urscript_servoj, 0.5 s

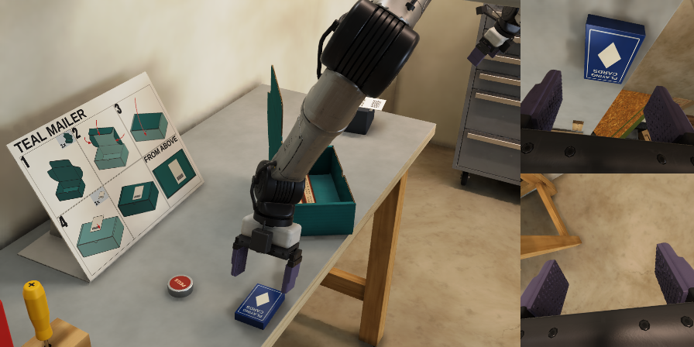R joints -33 3 61 106 49 -68 137, 102 -584 151, 47 -14 -87, -27 -96 1, 94. L joints 0 75 -62 92 35 -46 -40, 209 591 74, -2 33 -94, -100 -6 0, 88. Torso joints 635. Base. Camera -205 1327 778, 43 -75 -50, -86 -50 1
servoj([-0.5835, 0.0588, 1.0607, 1.8554, 0.8572, -1.1932, 2.3888]) # right
rq_move(0) # right
servoj([0.0050, 1.3065, -1.0762, 1.6041, 0.6076, -0.8049, -0.6975]) # left
rq_move(15) # left
set_torso([0.635])
set_base([0.000, 0.000, 0.0000])

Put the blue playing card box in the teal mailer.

servoj([0.0151, 1.2373, -1.0812, 1.4933, 0.5955, -0.7699, -0.7320]) # left
